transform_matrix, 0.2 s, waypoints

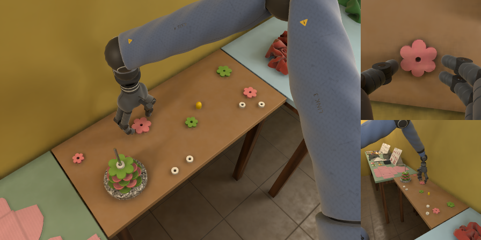R 613 -772 37, -1 0 -100, 60 80 -1, 68, tips 0 -48 177, 15 43 178, -15 43 178. Base. Camera 378 -192 893, 8 -57 -82, -99 -13 0
matrix: -0.800 0.600 -0.012 0.613 0.600 0.800 0.002 -0.772 0.011 -0.006 -1.000 0.037; gripper: 0.068; thumb: 0.000 -0.048 0.177; index: 0.015 0.043 0.178; middle: -0.015 0.043 0.178
base: 0.000 0.000 0.000

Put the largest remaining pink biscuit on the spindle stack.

matrix: -0.800 0.600 -0.007 0.613 0.600 0.800 -0.002 -0.772 0.004 -0.006 -1.000 0.035; thumb: 0.000 -0.046 0.176; index: 0.015 0.045 0.178; middle: -0.015 0.044 0.178
